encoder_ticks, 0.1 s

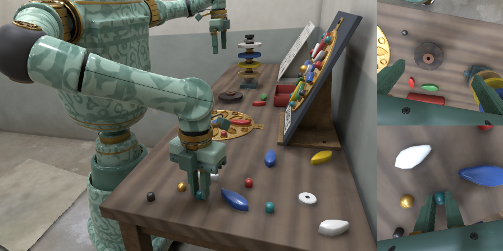R joints 92 52 -107 88 -117 79 -64, 517 -332 20, 0 0 -100, 98 -18 0, 17. L joints 113 85 -93 132 137 -118 88, 353 359 221, 1 0 -100, 0 100 0, 110. Torso joints 284. Base. Camera 709 -757 388, -40 82 -41, 91 40 -8
3092,2639,831,3052,716,2948,1318,17,3330,3014,986,3551,3604,702,3044,110,284,0,0,2048

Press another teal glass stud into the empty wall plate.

3109,2646,831,3067,715,2966,1317,8,3330,3014,986,3552,3604,702,3043,110,284,0,0,2048
